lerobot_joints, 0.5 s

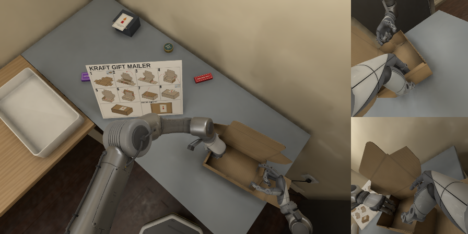R joints 13 41 -29 98 101 -20 27, 614 -156 94, 7 98 -17, 99 -9 -10, 48, tips 12 7 133, 16 95 134, 7 47 81, -11 43 71. L joints 84 29 -131 66 -7 31 78, 636 63 36, 1 14 -99, 11 98 14, 4, tips 17 -41 133, 24 -61 133, 7 -61 134, -11 -61 130. Torso joints 835. Base. Camera 394 119 1026, 32 16 -93, 42 -91 -2
{"right_j1.pos": 12.7, "right_j2.pos": 40.6, "right_j3.pos": -29.5, "right_j4.pos": 97.8, "right_j5.pos": 101.3, "right_j6.pos": -19.8, "right_j7.pos": 26.7, "right_grip.pos": 46, "right_thumb_x.pos": 11.6, "right_thumb_y.pos": 7.1, "right_thumb_z.pos": 132.8, "right_index_x.pos": 16.3, "right_index_y.pos": 95.2, "right_index_z.pos": 134.4, "right_middle_x.pos": 6.9, "right_middle_y.pos": 47.3, "right_middle_z.pos": 81.4, "right_ring_x.pos": -10.7, "right_ring_y.pos": 43.0, "right_ring_z.pos": 70.6, "left_j1.pos": 83.5, "left_j2.pos": 29.3, "left_j3.pos": -130.8, "left_j4.pos": 65.9, "left_j5.pos": -7.0, "left_j6.pos": 31.3, "left_j7.pos": 77.9, "left_grip.pos": 4, "left_thumb_x.pos": 17.0, "left_thumb_y.pos": -40.7, "left_thumb_z.pos": 132.8, "left_index_x.pos": 24.0, "left_index_y.pos": -60.5, "left_index_z.pos": 133.0, "left_middle_x.pos": 6.5, "left_middle_y.pos": -60.7, "left_middle_z.pos": 133.8, "left_ring_x.pos": -11.2, "left_ring_y.pos": -61.2, "left_ring_z.pos": 130.4, "t1.pos": 835.5, "forward.pos": 0.0, "left.pos": 0.0, "turn_left.pos": 0.0}

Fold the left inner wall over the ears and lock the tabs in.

{"right_j1.pos": 10.5, "right_j2.pos": 36.6, "right_j3.pos": -32.8, "right_j4.pos": 109.0, "right_j5.pos": 48.8, "right_j6.pos": -26.1, "right_j7.pos": 59.6, "right_grip.pos": 45, "right_thumb_x.pos": 12.1, "right_thumb_y.pos": 7.7, "right_thumb_z.pos": 132.6, "right_index_x.pos": 16.3, "right_index_y.pos": 94.2, "right_index_z.pos": 134.4, "right_middle_x.pos": 6.1, "right_middle_y.pos": 47.0, "right_middle_z.pos": 81.3, "right_ring_x.pos": -10.8, "right_ring_y.pos": 43.1, "right_ring_z.pos": 71.0, "left_j1.pos": 83.3, "left_j2.pos": 29.1, "left_j3.pos": -130.8, "left_j4.pos": 65.5, "left_j5.pos": -6.9, "left_j6.pos": 31.3, "left_j7.pos": 77.9, "left_grip.pos": 0, "left_thumb_x.pos": 10.0, "left_thumb_y.pos": -66.5, "left_thumb_z.pos": 120.9, "left_index_x.pos": 22.6, "left_index_y.pos": -50.6, "left_index_z.pos": 129.1, "left_middle_x.pos": 6.1, "left_middle_y.pos": -54.0, "left_middle_z.pos": 131.5, "left_ring_x.pos": -11.2, "left_ring_y.pos": -58.2, "left_ring_z.pos": 129.4, "t1.pos": 834.5, "forward.pos": 0.0, "left.pos": 0.0, "turn_left.pos": 0.0}
